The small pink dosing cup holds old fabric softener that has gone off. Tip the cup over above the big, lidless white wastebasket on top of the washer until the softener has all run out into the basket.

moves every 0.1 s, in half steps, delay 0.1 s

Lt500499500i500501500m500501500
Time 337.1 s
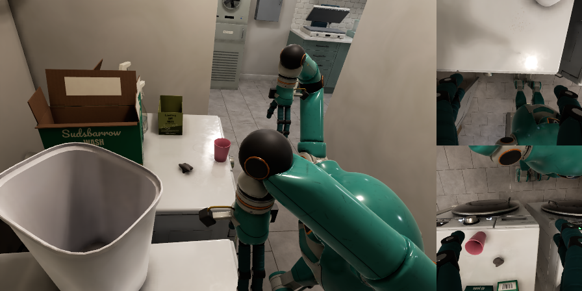C534 R562614446500600499512499401126t500425646i512574647m488574647e603590497 L524612318500600501488499599126t500575645i512426647m488426647e584590293

L501502508502502502500t500491500i500509500m500509500
L501504518503506505500t500495502i500504501m500504501
L503508535505510509500t500486504i500511503m500511503
L502512553508514511500t500498499i500504499m500504499e500512484
L503516569512518516500i500502499m500502499e489524478
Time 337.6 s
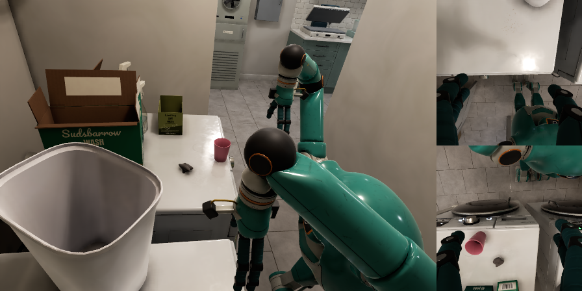C534 R562613446500600499512499401126t500425646i512574647m488574647e603590497 L524614324495600504493496600112t500564648i512435648m488435648e585590292

L503520583515522521500t500503497i500499498m500499498e484532475
L504522590517524521500t500498500i500502500m500502500e483530481
L504522594517526521500t500485503i500512502m500512502e480528487
L503524596517526523500t500495501i500503501m500503501e479526491
L504524594517526523500t500503499i500497499m500497499e475526494
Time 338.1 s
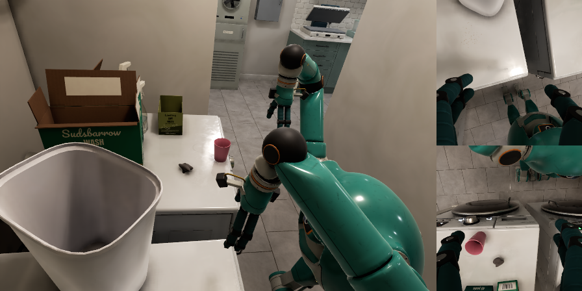C534 R562613446500600499512499401126t500425646i512574647m488574647e603590497 L524619348479596519517484597099t500558648i512442648m488442648e580597287

L504526592517526521500
L504528594517526521500
L503530596517526523500t500502499
L504530594517528523500i500499500m500499500
L504530594517528523500e478512513
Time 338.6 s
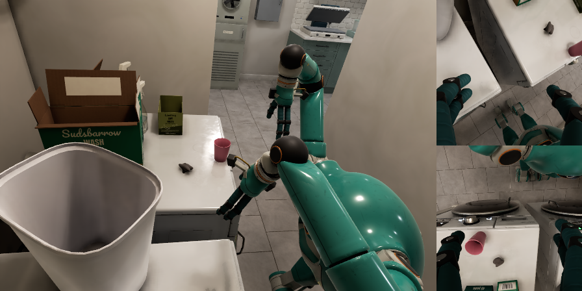C534 R562614446500600499512499401126t500425646i512574647m488574647e603590497 L525626374467586539544477587110t500564646i512437647m488437647e574603288

L502532593517526521500e475510518
L502532593517526521500
L502534593517526523500
L502534593517526523500
L502534593517526523500e464518535
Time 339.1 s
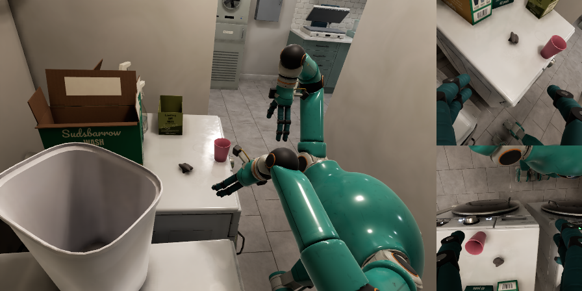C534 R562614446500600499512499401126t500425646i512574647m488574647e603590497 L526635400463571560568478570111t500565645i512436647m488436647e566606293

L502536593517526523500
L502538593517526523500
L502538593517526523500
L500540593517524521500
L500540593517524521500e458540560
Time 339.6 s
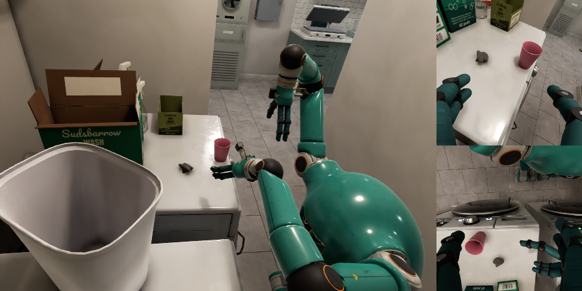C534 R562613446500600499512499401126t500425646i512574647m488574647e603590497 L526644426467553578587485547111t500565645i512436647m488436647e555613305

L500538593517526523500
L499536585515524521500
L499534573513518518500
L498524554510514514500
L498518538507510509500
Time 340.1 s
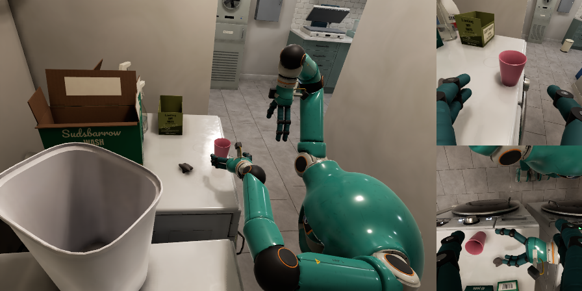C534 R562614446500600499512499401126t500425646i512574647m488574647e603590497 L527654449476537590596497527111t500565645i512436647m488436647e545627321

L499510522505506507500
hold
hold
hold
L500502502t500499500
L497506510t500494500i500505500m500505500
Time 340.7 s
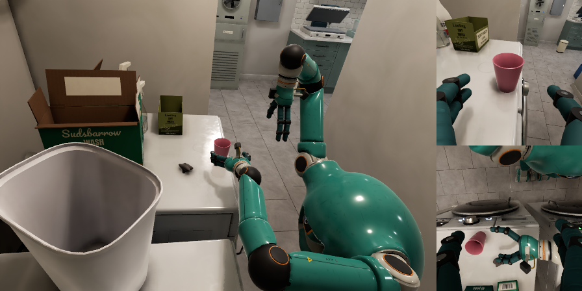C534 R562614446500600499512499401126t500425646i512574647m488574647e603590497 L527655453479534592597500523111t500565645i512436647m488436647e543632325

L493512521
L488520539t500496500i500505500m500505500e496508540
L485528556t500498500i500505500m500505500
L484530566i500505500m500505500
L483532568t500498500i500505500m500505500
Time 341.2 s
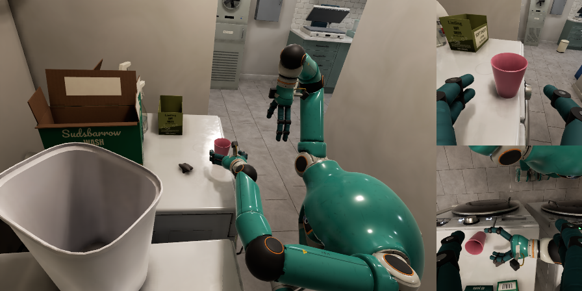C534 R562613446500600499512499401126t500425646i512574647m488574647e603590497 L524659461479534592597500523100t500559645i512442647m488442647e542634334

L487524557t500497500i500505500m500505500
L490516541t500497500i500505500m500505500
L492508525t500496500i500505500m500505500
L496504516t500496500i500505500m500505500
Lt500496500i500505500m500505500
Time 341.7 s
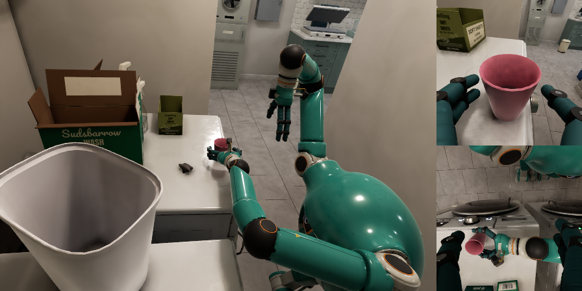C534 R562614446500600499512499401126t500425646i512574647m488574647e603590497 L521665475479534592597500523088t500555645i512450647m488450647e542637348

Lt500496500i500505500m500505500
L500500500t500496500i500505500m500505500
Lt500496500i500505500m500505500
Lt500496500i500505500m500505500
Lt500496500i500505500m500505500
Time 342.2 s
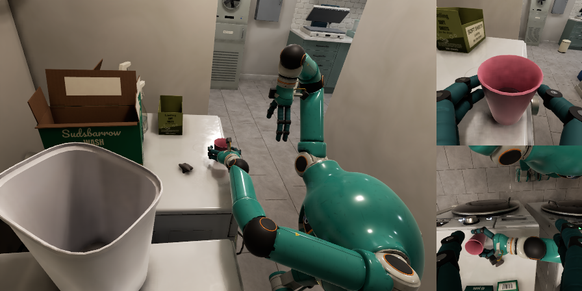C534 R562614446500600499512499401126t500425646i512574647m488574647e603590497 L521665476478534592597500523075t500549645i512457647m488457647e543638349

Lt500496500i500505500m500505500
Lt500496500i500505500m500505500
Lt500495500i500505500m500505500
Lt500495500i500505500m500505500
Lt500495500i500505500m500505500
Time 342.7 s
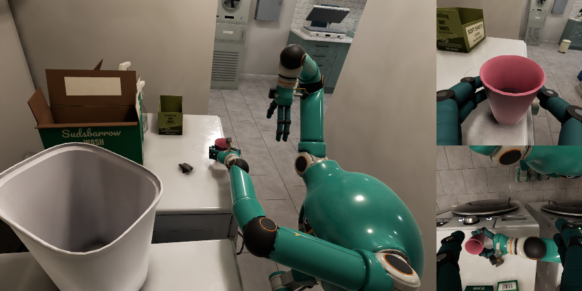C534 R562614446500600499512499401126t500425646i512574647m488574647e603590497 L521665476478534592597500523062t500543645i512464647m488464647e543638349

Lt500499500i500501500m500501500
Lt500494499i500503499m500504499
Lt500489499i500507499m500507499
Lt500487498i500509498m500510498
hold
Lt500487498i500511498m500511498
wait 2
L500492500
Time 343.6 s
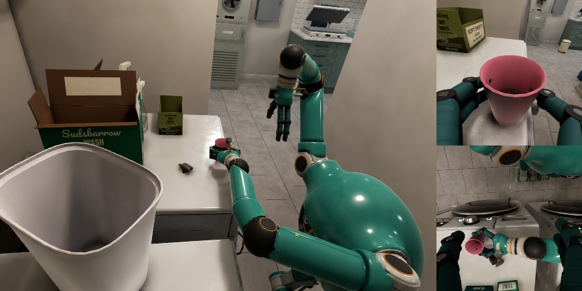C534 R562614446500600499512499401126t500425646i512574647m488574647e603590497 L521665476478534592597500523056t500539645i512466646m488466646e543638349

L500480498
L498460498
Re500500498 L499440496e518426501
L495420491498500500500e531400497
L492404485498498500500
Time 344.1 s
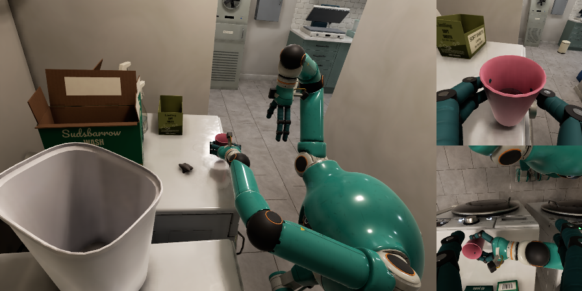C534 R562614446500600499512499401126t500425646i512574647m488574647e603590497 L520657475478534592597500523056t500539645i512466646m488466646e545629349

L487396478500496500500
L484398471500494500500
L479400464500490500500
L480404460500486500500
L479406454500480500500
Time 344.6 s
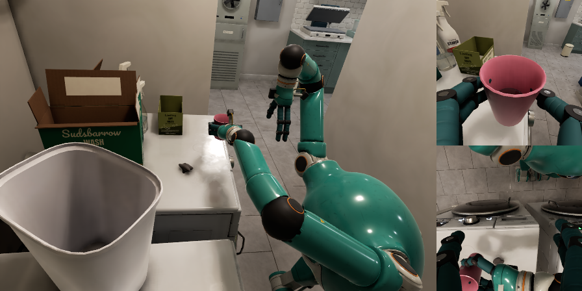C534 R562614446500600499512499401126t500425646i512574647m488574647e603590497 L517630468474534590596500528056t500539645i512466646m488466646e550613343

L473410449500478500500e536438473
L470416445500476500500e536444473
L467420440500474500500
L466424434500474500500
L462428429498476500500
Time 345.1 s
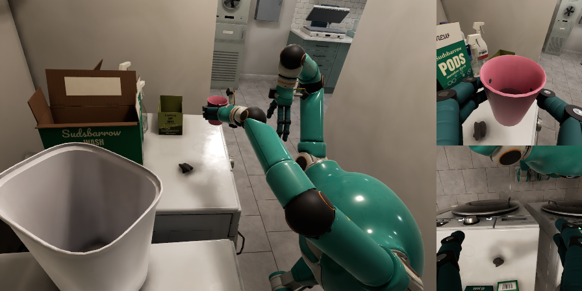C534 R562614446500600499512499401126t500425646i512574647m488574647e603590497 L509606454456534583588500547056t500539645i512466646m488466646e558599336

L461434427498476500500e514484474
L461436425500474500500e510490473
L457444423500474500500e504498474
L456446420500474502500
L454452418500474502500
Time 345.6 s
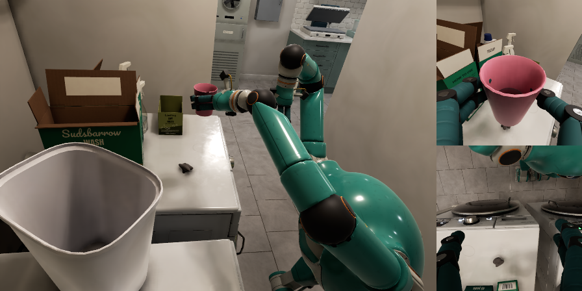C534 R562613446500600499512499401126t500425646i512574647m488574647e603590497 L498588433438534570575500566056t500539645i512466646m488466646e562595328

L456454416502476502500e508496475
L455462412504476503500e500504474
L453466412504474503500e504502474
L451470412501474504500e508496477
L453472412501476504500e509494479
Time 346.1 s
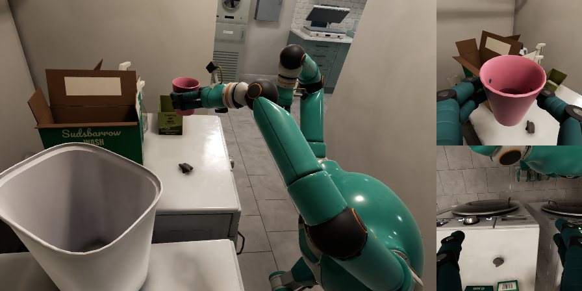C534 R562614446500600499512499401126t500425646i512574647m488574647e603590497 L485576409422532555557500582056t500539645i512466646m488466646e564594321

L451476410501474504500
L451480410501474504500
L449484409503474505500
L449488409503476507500
L450490407501478506500
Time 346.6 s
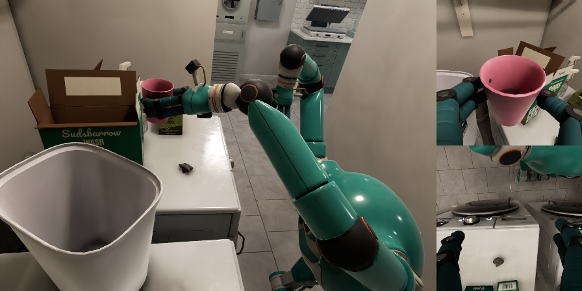C534 R562614446500600499512499401126t500425646i512574647m488574647e603590497 L472570384411528535537500593056t500539645i512466646m488466646e566594316

L451492408501480504500
L450496407501482504500
L451498410499486504500
L458500421500492502500
L464500434500496502500
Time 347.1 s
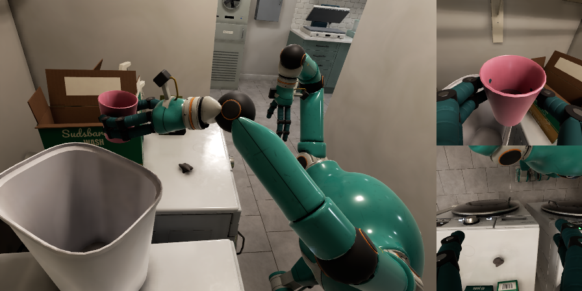C534 R562614446500600499512499401126t500425646i512574647m488574647e603590497 L458568359405524520520500598056t500539645i512466646m488466646e564597312

L473502451
L483502469500498502500
L492498485
hold
hold
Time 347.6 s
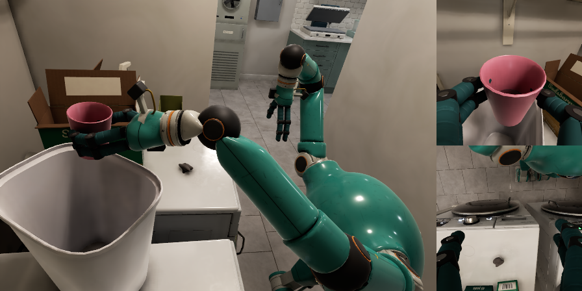C534 R562614446500600499512499401126t500425646i512574647m488574647e603590497 L452569347404522517518500598056t500539645i512466646m488466646e562599310

hold
L500500502510498498500
L500500500523494495500
L500500500538490492500
L500500500552488490500
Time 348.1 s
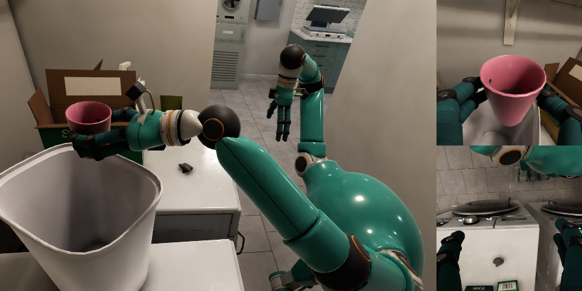C534 R562614446500600499512499401126t500425646i512574647m488574647e603590497 L452569347404522517516492598056t500539645i512466646m488466646e562599311

L500500500562486489500
L500500498569484488500
L500500500571482487500
L500500502571482487500e504494503
L502500502573484487500
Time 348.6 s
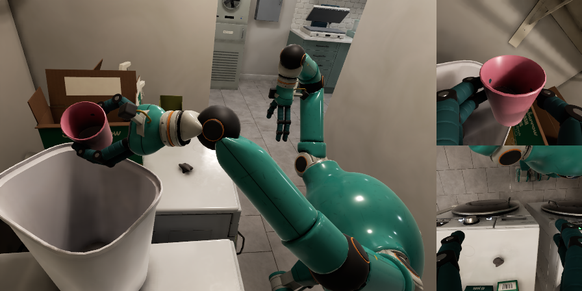C534 R562614446500600499512499401126t500425646i512574647m488574647e603590497 L452569347404523517500438579056t500539645i512466646m488466646e562600311

L502498498571484487500
L500500498571482487500
L500500502573482487500
L500500502571484487500
L500500500571484487500
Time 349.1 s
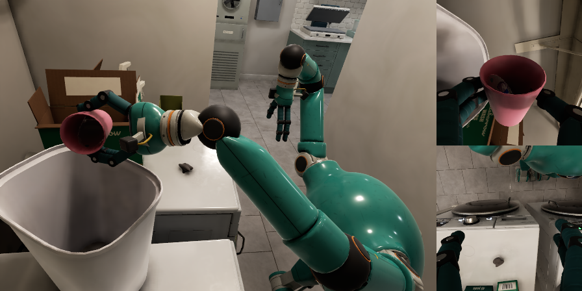C534 R562614446500600499512499401126t500425646i512574647m488574647e603590497 L452569347404522517481404521056t500539645i512466646m488466646e562599311

L500500500571482487500
L500500500571482487500
L500500500571484487500
L500500498571484487500
L500498498567484488500
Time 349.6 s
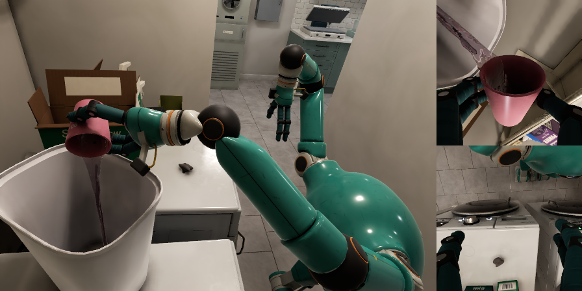C534 R562614446500600499512499401126t500425646i512574647m488574647e603590497 L452569347404523518472416454056t500539645i512466646m488466646e562600311

L500498500558486491500
L500500502544488493500
L500502500529492494500
L500500500515498496500
L500500498504500499500
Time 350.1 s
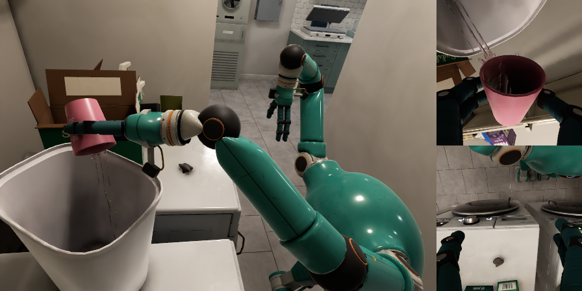C534 R562614446500600499512499401126t500425646i512574647m488574647e603590497 L452569347404522517474449418056t500539645i512466646m488466646e561601311

hold
hold
hold
hold
hold
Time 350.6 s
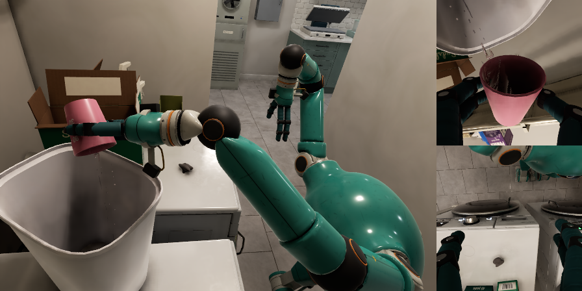C534 R562614446500600499512499401126t500425646i512574647m488574647e603590497 L452569347404522518473451417056t500539645i512466646m488466646e561601310

hold
hold
hold
hold
hold
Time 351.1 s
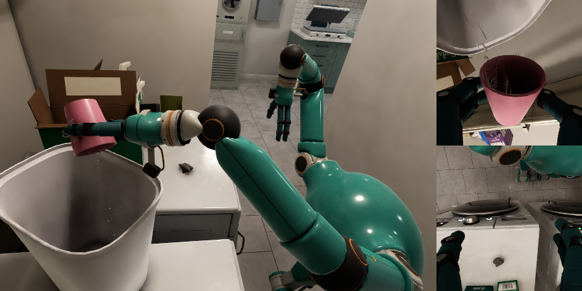C534 R562614446500600499512499401126t500425646i512574647m488574647e603590497 L452569347404522518473451417056t500539645i512466646m488466646e561601310

hold
hold
hold
hold
hold
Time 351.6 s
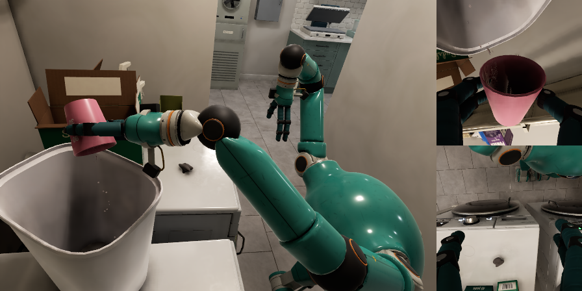C534 R562614446500600499512499401126t500425646i512574647m488574647e603590497 L452569347404522518473451417056t500539645i512466646m488466646e561601310

hold
hold
hold
hold
hold
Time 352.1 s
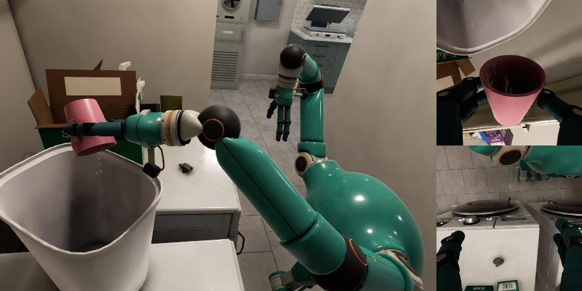C534 R562614446500600499512499401126t500425646i512574647m488574647e603590497 L452569347404522518473451417056t500539645i512466646m488466646e561601310

hold
hold
hold
hold
hold
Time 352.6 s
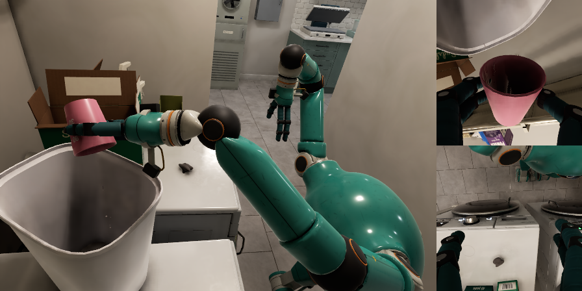C534 R562614446500600499512499401126t500425646i512574647m488574647e603590497 L452569347404522518473451417056t500539645i512466646m488466646e561601310

hold
hold
hold
hold
hold
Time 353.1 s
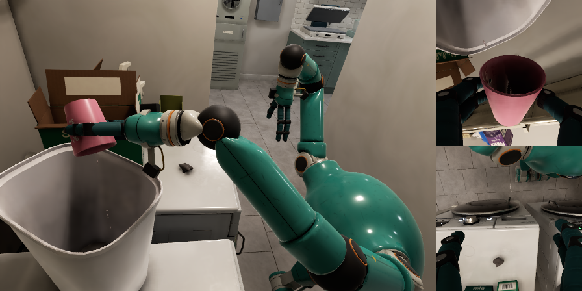C534 R562614446500600499512499401126t500425646i512574647m488574647e603590497 L452569347404522518473451417056t500539645i512466646m488466646e561601310

L500500500490502502500
L500500500475506504500
L500500500458510508500
L500500502444514510500
L500500500431516514500
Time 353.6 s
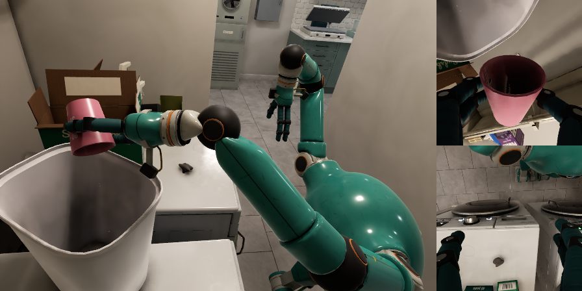C534 R562614446500600499512499401126t500425646i512574647m488574647e603590497 L452569347404522518472436428056t500539645i512466646m488466646e561601310

L500500500423518514500
L500500498421518514500
L501500504419520514500
L508498515419520516500e508490499
L516498529419520516500e512486500
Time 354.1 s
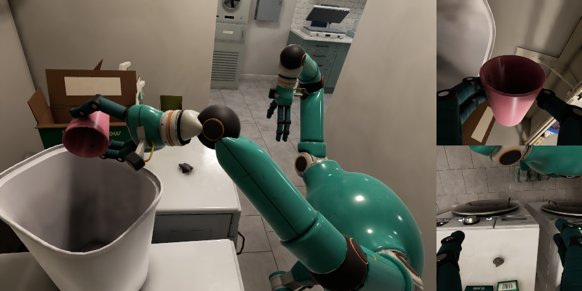C534 R562614446500600499512499401126t500425646i512574647m488574647e603590497 L452569347404523518475403493056t500539645i512466646m488466646e561600311

L529496549419522516500
L538500571421524514500
L549500590421528514500
L555504602419534514500
L559504606421542516500
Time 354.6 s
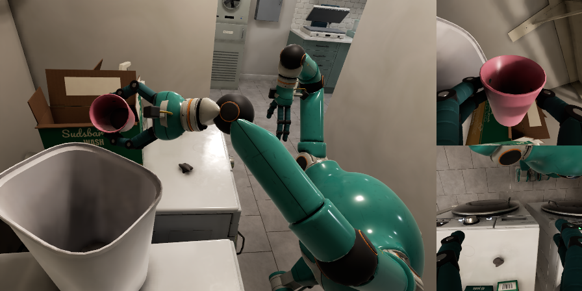C534 R562614446500600499512499401126t500425646i512574647m488574647e603590497 L460569362405523521496424565056t500539645i512466646m488466646e565596312

L557508606422546518500
L557514604428548521500
L557518604438546521500
L555522604455542515500
L555526606470540510500
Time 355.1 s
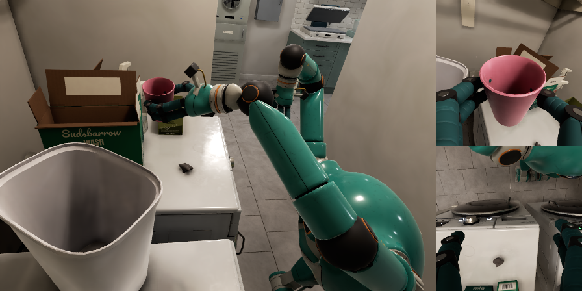C534 R562614446500600499512499401126t500425646i512574647m488574647e603590497 L476572392413528541538485591056t500539645i512466646m488466646e565594317

L555532602483534503500
L554536599492530497500e491502529
L554540599497530495500
L554544597498530498500
L550554595500528498500
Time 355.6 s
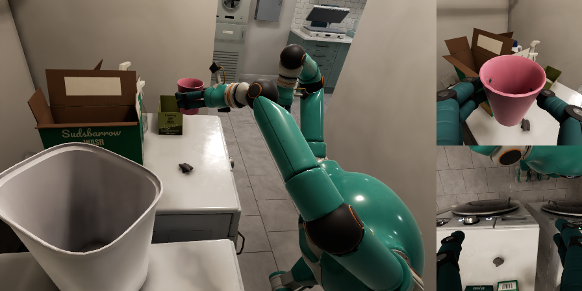C534 R562613446500600499512499401126t500425646i512574647m488574647e603590497 L491580420429534561565500576056t500539645i512466646m488466646e563594325

L549560592500528498500
L547564588500528500500
L545570586502530500500
L544578582502530500500
L541584577500530500500
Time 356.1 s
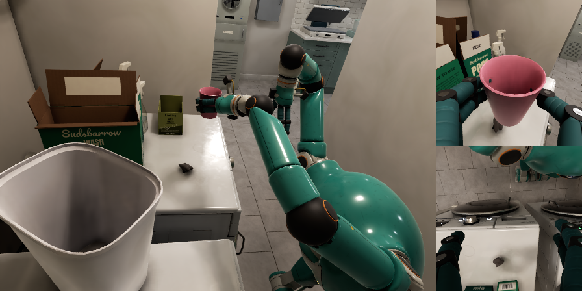C534 R562614446500600499512499401126t500425646i512574647m488574647e603590497 L505597446447534578583500556056t500539645i512466646m488466646e556601333

L537590573500528500500e473546532
L534596566500528500500e473552532
L531600559500526500500
L526606553502522498500
L524610544502516498500
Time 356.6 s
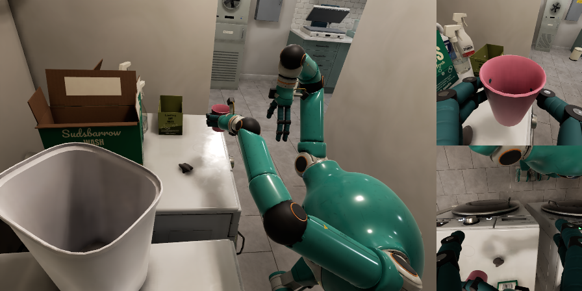C534 R562614446500600499512499401126t500425646i512574647m488574647e603590497 L515623465469535589595500533056t500539645i512466646m488466646e549615342

L521612536500512500500
L518610527
L513606520500504500500
L506588513
L503568507
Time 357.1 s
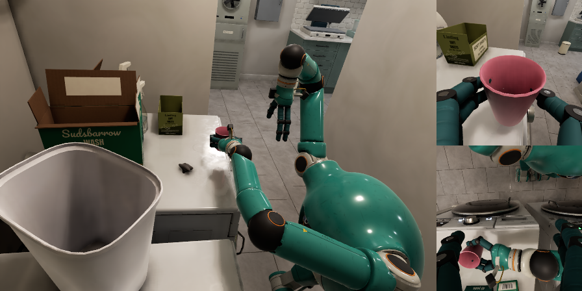C534 R562613446500600499512499401126t500425646i512574647m488574647e603590497 L520652475478534591597500523056t500539645i512466646m488466646e544631347

L502546502e494536501
L500532500e496524499
L500520500e498516500
L500510500e500506502
L500504500
